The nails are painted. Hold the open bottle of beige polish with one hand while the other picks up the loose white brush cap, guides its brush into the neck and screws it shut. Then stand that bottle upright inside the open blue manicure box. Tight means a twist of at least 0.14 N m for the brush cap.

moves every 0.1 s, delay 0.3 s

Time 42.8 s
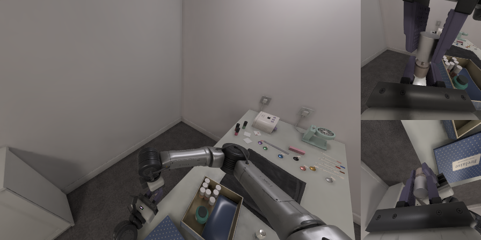C537 R474639312500600501553500416027e552609326 L476649315554500584584500446026e421652200

hold
R500501500
hold
hold
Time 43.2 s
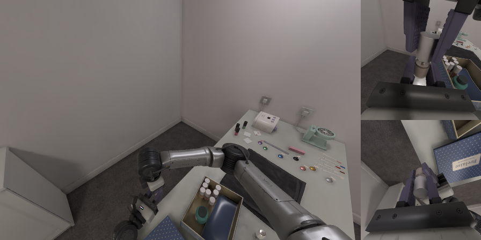C537 R474639312500600501553501415032e552609326 L476649315554500584584500446026e421652200

R500500500500491500500
R500499500500476500500
R500499500500462500500
R500500500500452500500
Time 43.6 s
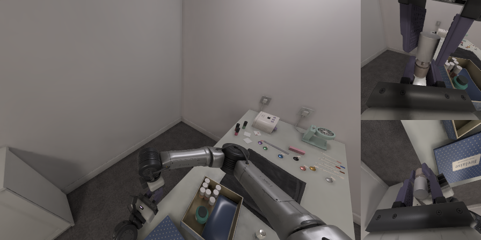C537 R474639312500600500557500418037e553609326 L476649315554500584584500446026e421652200

R500500500500447500500
R500499500500445500500
R500500500500445499500
R500499501500445500500
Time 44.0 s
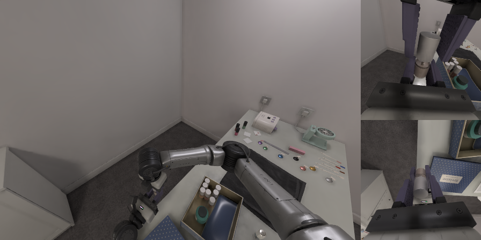C537 R474639312500600500595501469037e553605327 L476649315554500584584500446026e421652200

R500500500500445500500
R501499500500445500500
R500500500500445500500
R500500500500445500500
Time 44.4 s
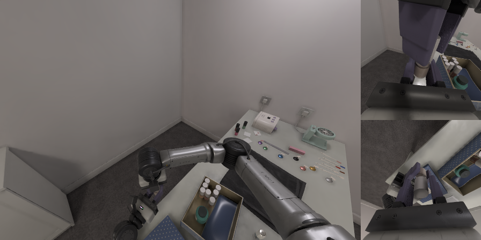C537 R474639312500600500588500547037e553602329 L476649315554500584584500446026e421652200

R500500500500445500500
R500499500500445500500
R500500500500449500500
R500500500500456500500
